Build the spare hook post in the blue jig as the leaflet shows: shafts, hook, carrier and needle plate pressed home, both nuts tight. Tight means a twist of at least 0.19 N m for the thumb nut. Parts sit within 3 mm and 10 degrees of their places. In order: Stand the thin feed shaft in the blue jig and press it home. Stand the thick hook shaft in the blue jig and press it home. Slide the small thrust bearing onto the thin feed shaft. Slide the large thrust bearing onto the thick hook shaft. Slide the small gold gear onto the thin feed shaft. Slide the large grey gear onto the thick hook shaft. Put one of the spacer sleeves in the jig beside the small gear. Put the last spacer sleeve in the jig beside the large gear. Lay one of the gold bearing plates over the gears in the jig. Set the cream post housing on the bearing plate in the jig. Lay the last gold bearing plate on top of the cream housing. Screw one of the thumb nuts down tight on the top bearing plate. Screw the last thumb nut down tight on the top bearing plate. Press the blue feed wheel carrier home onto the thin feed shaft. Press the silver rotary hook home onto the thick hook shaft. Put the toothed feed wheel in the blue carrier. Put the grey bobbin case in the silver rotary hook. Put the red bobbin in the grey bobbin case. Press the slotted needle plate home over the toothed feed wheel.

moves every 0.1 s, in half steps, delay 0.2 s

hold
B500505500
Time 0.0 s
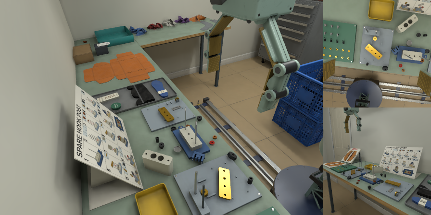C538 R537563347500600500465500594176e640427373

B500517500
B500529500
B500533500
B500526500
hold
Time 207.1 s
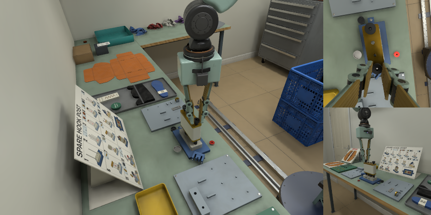C538 R522619386500600500600500503022e606451383

R500500500500504500510
R500500500500504500507
hold
hold
hold
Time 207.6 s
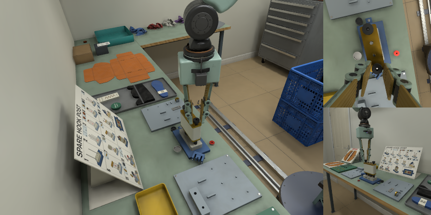C538 R522619386500600500600500500032e606451383

hold
R500488500
R500476497501502501529
R500460486507508499500
R499458470517518494500
R496482456525526492500
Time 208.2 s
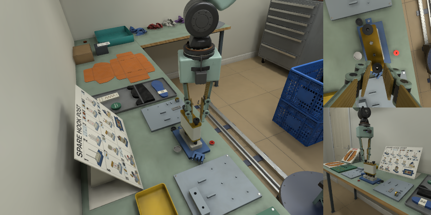C538 R523615386500600501600500499034e608448381

R494510446530530493500
R493540448531530494500
R496568453530526496500
R496590459525522497500
R496600465521520499500
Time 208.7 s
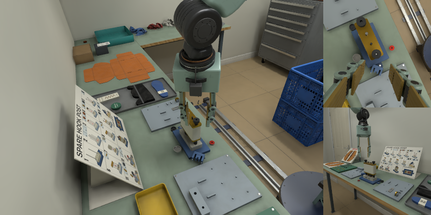C538 R522616374508597522597498474059e600456364

R497592469520518500500
R499578473516514501500
R499562479511510503500
R499538487508506503500
R501522493
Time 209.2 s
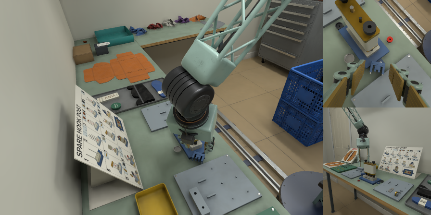C538 R521639366515592538591502458059e585475350

R500508497
hold
hold
hold
R503510506493500504500
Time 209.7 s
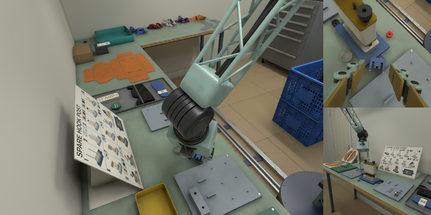C538 R521643365515591540590505457059e583477349

R506520511486498508500
R510528518479498510500
R510530518477498511500
R507534516483498508500
R504532513
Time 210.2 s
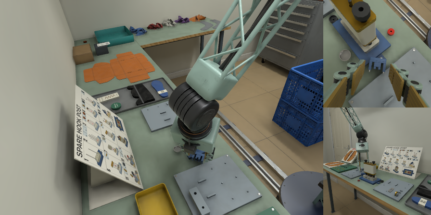C538 R522648367509595531590505457059e585474356

R501526507
R501516504
R501506501
hold
hold
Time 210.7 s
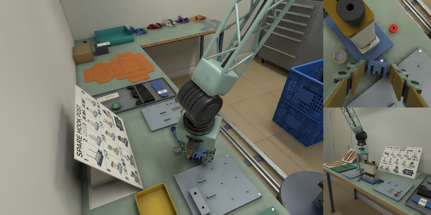C538 R523654369506596526590505458059e583475358

R500500500500500500460
R500500500500500500460
R500500500500500500460
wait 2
R500500500500500500460
R500500500500500500460
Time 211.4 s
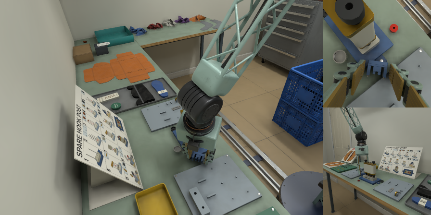C538 R523654369506596526590505458052e583475358

R500500500500500500490
R500500500500500500490
R500500500500500500490
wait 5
R500488500
R500470500
R500442503496498499500
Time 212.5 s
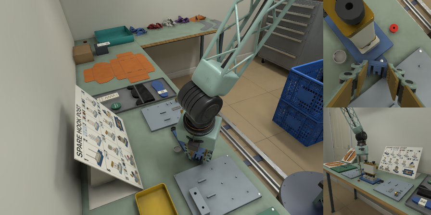C538 R523654369506596526590505458043e584475358

R500418506493498496500
R499400507489496494500
R499392510486494492500
R499390513483492492500
R497396514479492490500
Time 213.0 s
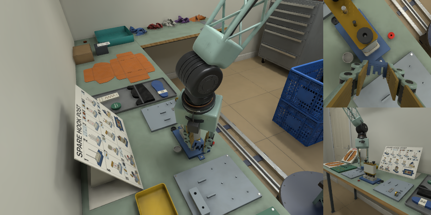C538 R523632371508598519592500461043e594462364

R497416520469488486500
R494440525459484484500
R493458530452480483500
R493466533446478486500
R493476535441478489500
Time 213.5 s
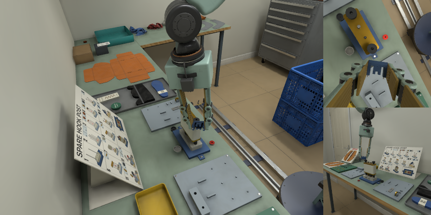C538 R522612376518598492595481476043e599456381

R493488538435478492500
R492498540432478494500
R490504538432480497500
R493508538432482500500
R493512538431486504500
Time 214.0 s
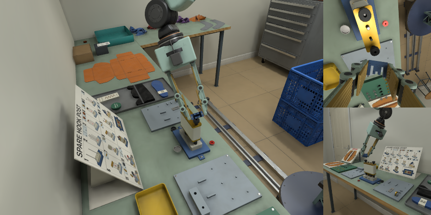C538 R520609385530580448595471511043e588472408

R493514538429488506500
R493516538431490507500
R494518534436494507500
R496522530445496507500
R496526524455498506500
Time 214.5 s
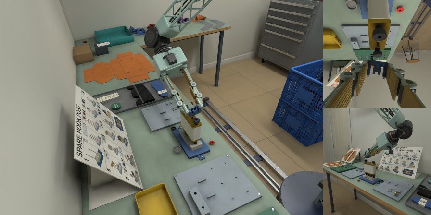C538 R518612395535541416594490534043e574503432

R499528513472500503500
R501524504
R501512501
hold
R500500500
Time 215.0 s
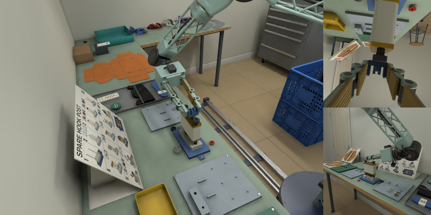C538 R518617398535523409593500536043e570520440

hold
hold
R500506500501500501500
R499512499
R499516499501500501500
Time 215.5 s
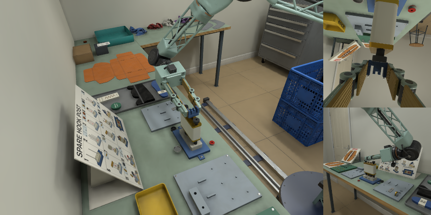C538 R518618398535524409593500536043e570519439

R500514500
R501514499
R501518499
R501518496
R501518496
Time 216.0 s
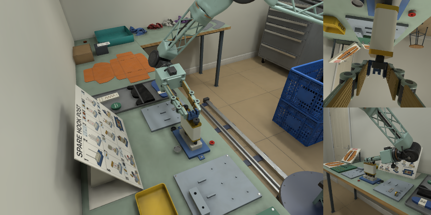C538 R518621398534525409593501536043e569521440

hold
hold
R500510497
R501504499
R501500499
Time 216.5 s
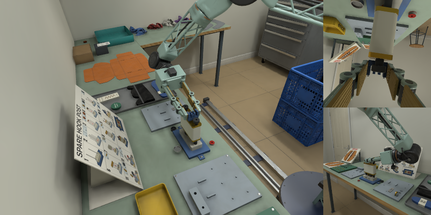C538 R518621398535524409593501536043e569522440

R500498500
R500498500501500501500
hold
hold
R500498500499500499510
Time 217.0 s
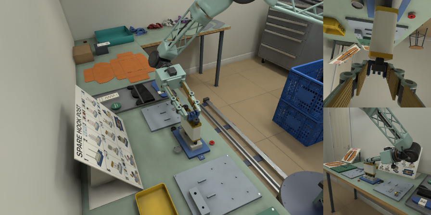C538 R518621398534526410593501536043e569521440

R500498500499500499507
hold
hold
hold
hold
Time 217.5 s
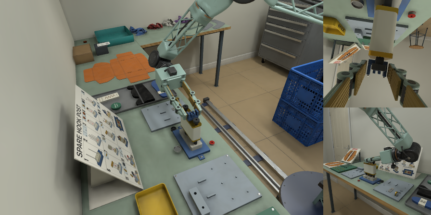C538 R518621398534525410593501536051e569521440

R500488500
R500470500
R500444500501500501500
R497428497503496506497
R487436490513486521500
R475458483524474538500
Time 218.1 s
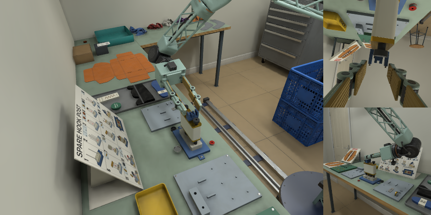C538 R518611398534526410593502536051e572513438

R469476477530466547500
R469488477531460548500
R469494477531456545500
R469500477533454544500
R466510477531452542500
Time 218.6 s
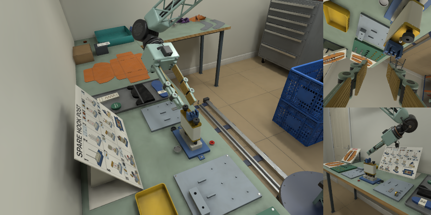C538 R511604393542560432573523565048e574497420

R469522477530448538500
R467542479531448534500
R470560479531450528500
R475584483527456521500
R479604487523464517500
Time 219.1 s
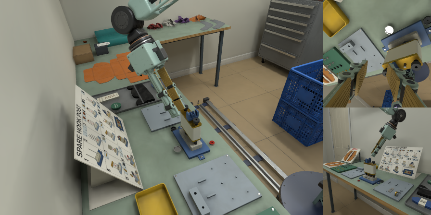C538 R502612388541586469529520594048e573489398

R483614489520468514500
R484612487518468513500
R483600489517472511500
R489582492516476510500
R494554494511484508500
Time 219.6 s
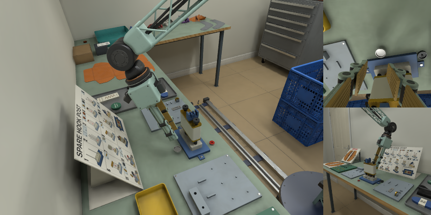C538 R498639385538593495498506600048e567499385

R496534496507490507500
R497516500
hold
R500502500
hold
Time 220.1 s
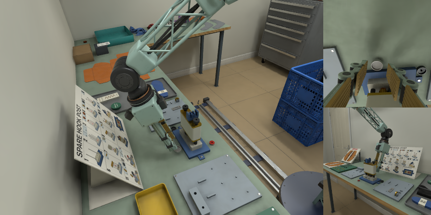C538 R496647384534594503490500599048e565501380

hold
hold
R506510500
R508522500
R511532500
R513536501
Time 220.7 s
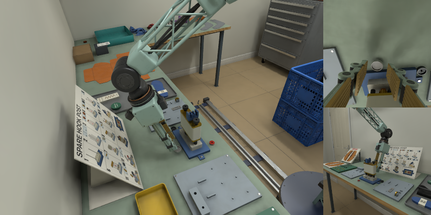C538 R497648384534594503490500599048e565501380

R513534501
R510528501
R507520501
R506514500
R503506500
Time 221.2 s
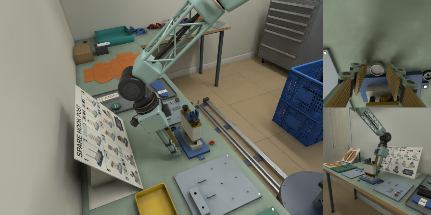C538 R500656384534594503490500599048e564504380

hold
R500500500
R500500500500500500460
R500500500500500500460
R500500500500500500460
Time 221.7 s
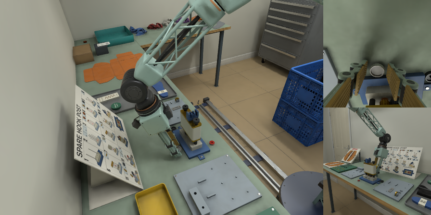C538 R501658384534594503490500599047e564504380

R500500500500500500464
hold
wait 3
R500486500
R501468501
R503438503501506501500
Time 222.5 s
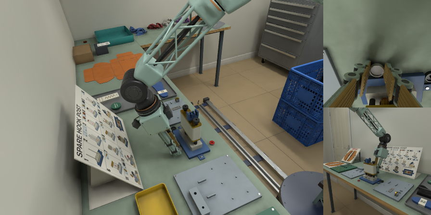C538 R501658384534594503490500599033e564503380

R504414507501514501500
R507394510501520501500
R508388511499522501500
R511386511500522500500
R510388513500524500500
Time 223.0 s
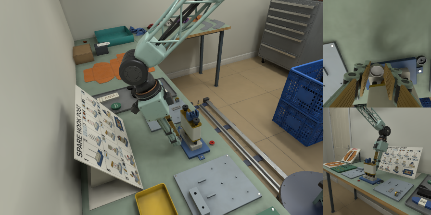C538 R502637386531595501501499600033e573487383

R513394516500530500500
R517406520500538500500
R521434527499552501500
R527462533499564501500
R527482535496568501500
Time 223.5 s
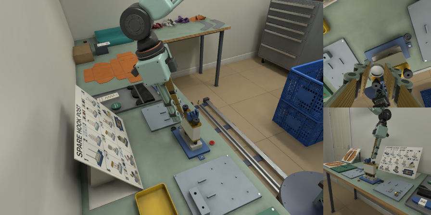C538 R505610390527596493529499596033e586470389

R528492534494568500500
R528500534494568497500
R528506534494566494500
R523516531494558494500
R518526524494546494500
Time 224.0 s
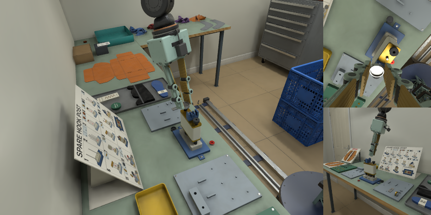C538 R513607399517595475580501560033e596461402

R511528514497526497500
R504524504
R501514499501500499500
hold
hold
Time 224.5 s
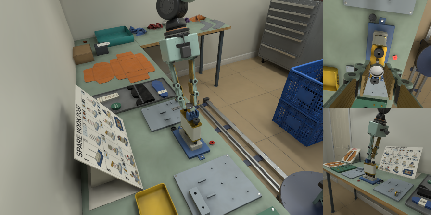C538 R516613403512594468593500536033e597462407

hold
R499508501
R499516501497500500500
R499520501
R501518501
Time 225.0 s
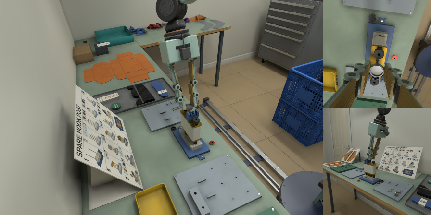C538 R516614403512594468593500536033e596463407

R500514500
R500512500
R500512500
R501514499
R501514499
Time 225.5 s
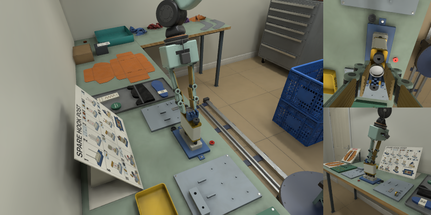C538 R516619403513594467593500536033e594465408

R500518497
R500522497
R501526496
hold
hold
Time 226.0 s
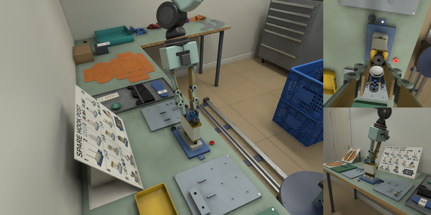C538 R516620403513593467593500536033e593466409

R501514499
R501506499
R500502500
R500500500
R500498500
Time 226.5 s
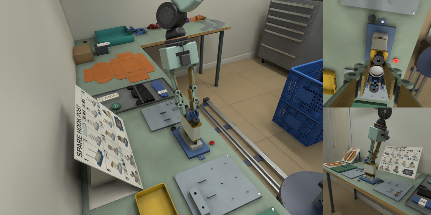C538 R516620403512594467593500536033e594466408

hold
hold
R500498500500500500510
R500498500500500500507
hold
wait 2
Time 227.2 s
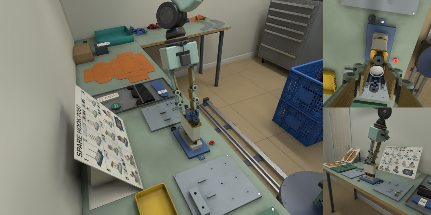C538 R516619403512594467593500536040e594465408

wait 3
R500492500
R500480500500500500479
R501460504500498500500
R499448513501492501500
R494466545503474511500
R492496576504454518500
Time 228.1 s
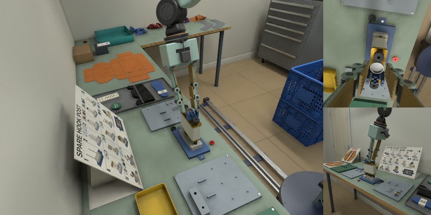C538 R516614404512594467593501537037e597462408

R489520593506442520500
R489530593507438521500
R489544593510438521500
R489552596511440520500
R487556595511440517500
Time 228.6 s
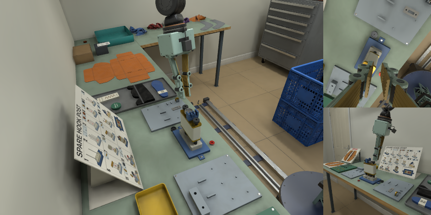C538 R513615424509597476566512574019e596465416

R490556595513440516500
R489556593513440516500
R490556592514438514500
R490556592516440513500
R489554588516442513500
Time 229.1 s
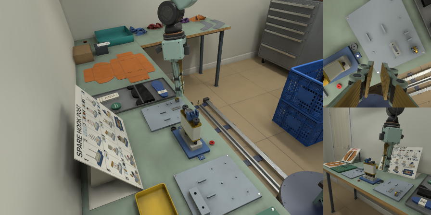C538 R511629449505599487516512598019e592474426

R490546578514450511500
R492538562513458507500
R494526542510472504500
R497516525508484503500
R500506511506492503500
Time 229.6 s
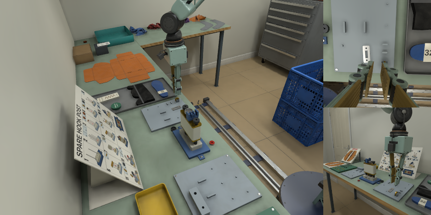C538 R508641469501600497470503595019e589481434

R500502503
hold
hold
hold
R499514499
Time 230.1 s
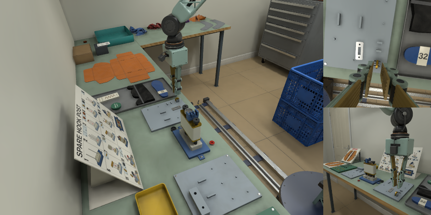C538 R508642471500600500465500594019e589481434

R497528500
R496540499
R499538499
R500530497
R500518500
